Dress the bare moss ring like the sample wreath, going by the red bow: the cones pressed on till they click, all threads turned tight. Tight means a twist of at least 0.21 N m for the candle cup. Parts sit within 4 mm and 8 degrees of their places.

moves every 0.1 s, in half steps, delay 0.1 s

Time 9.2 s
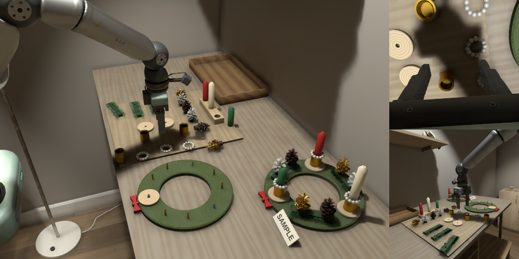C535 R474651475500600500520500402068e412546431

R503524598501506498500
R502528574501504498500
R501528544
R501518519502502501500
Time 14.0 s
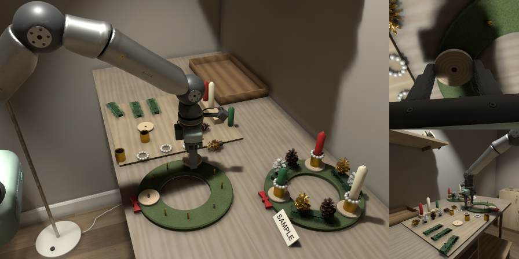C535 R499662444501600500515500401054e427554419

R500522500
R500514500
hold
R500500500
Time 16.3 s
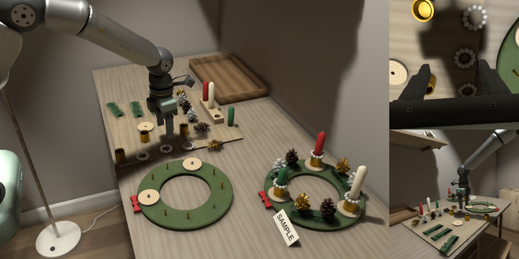C535 R476653472501600500548500412068e414546427

R434508582500472500500
R439516573500474500500
R454524554500480500500
R473526533500488500500
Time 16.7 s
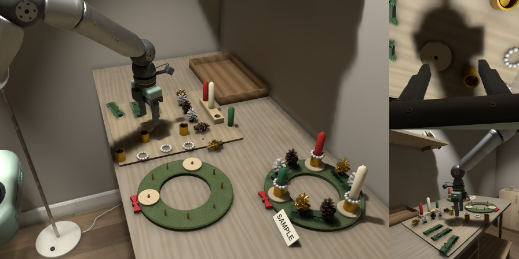C535 R461655490501600500566500425068e411546434

R490518515
hold
R500498500502500501500
hold
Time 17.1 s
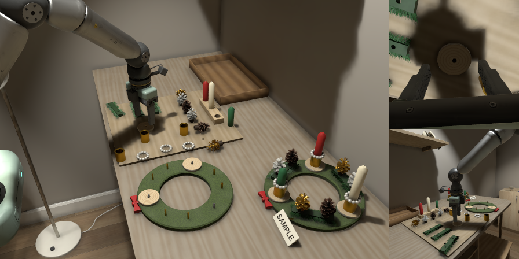C535 R458659495501600500570499428068e411548437

R501500498
hold
hold
R500524500
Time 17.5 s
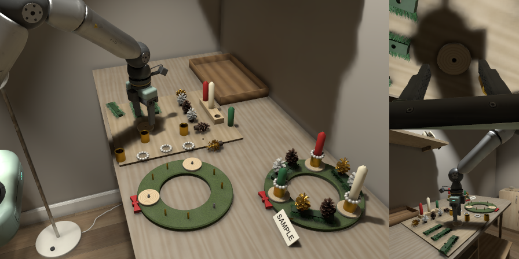C535 R458659495500600501570500428068e411548437

R498546499
R500544500497500501500
R500526500
R500512500
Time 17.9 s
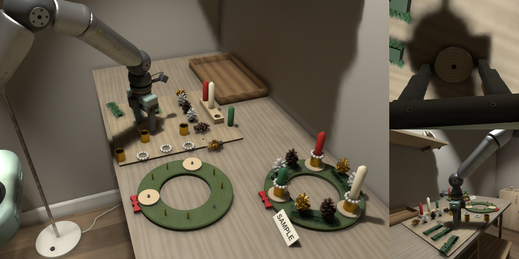C535 R458666495500600500570500428068e414551439

hold
hold
R500500500500500500482
hold
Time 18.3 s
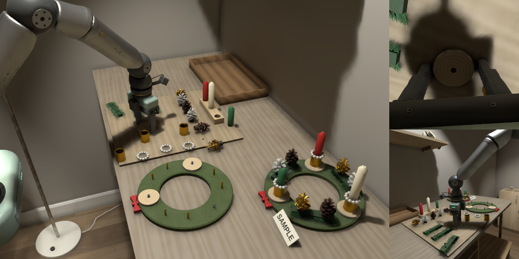C535 R458668495500600499570500428068e414552440

hold
hold
R500500500500500500495
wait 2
R500492500
R500482500
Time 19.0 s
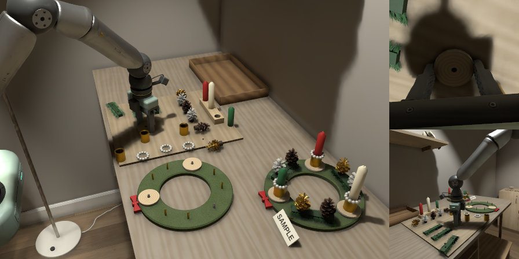C535 R458667495500600499570500428054e414552440

R502468497
R507454488
R522442464
R537438441
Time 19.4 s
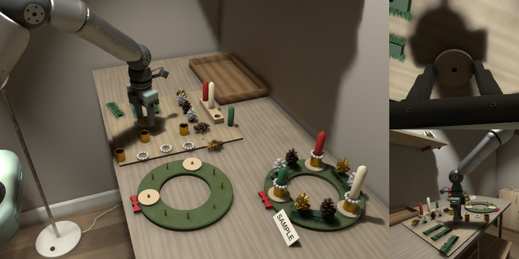C535 R459659493500600499570499428054e412549437

R546446425
R553458417
R556472412500500500500
R557480410
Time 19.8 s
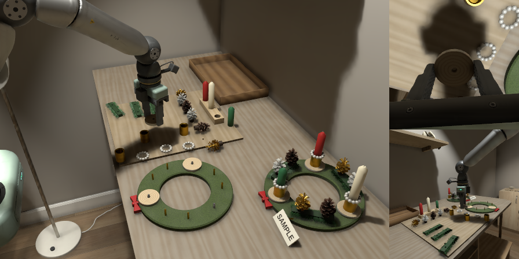C535 R470648475500600500570500428054e410543427

R557486410
R558490408
R558496408
R558498408
